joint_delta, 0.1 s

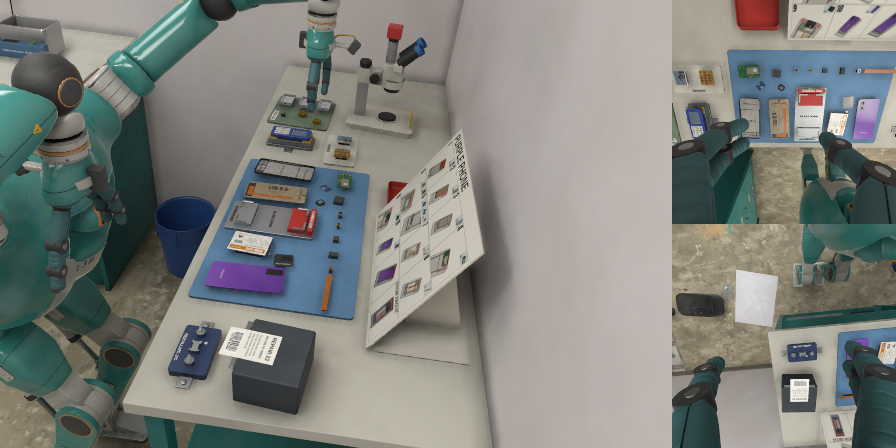R joints 142 95 -61 125 137 -112 -16, 307 -251 275, 0 0 -100, 0 100 0, 126, tips 0 -75 146, 12 74 147, -12 74 147. L joints 158 76 -106 77 -59 106 -59, 526 305 292, -1 0 -100, 0 -100 0, 76, tips 0 47 145, 12 -46 147, -12 -46 147. Torso joints 360. Base. Camera 694 -777 782, -7 79 -60, 98 15 9

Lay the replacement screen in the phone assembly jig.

L444515551533482496523501t500500500i500500500m500500500
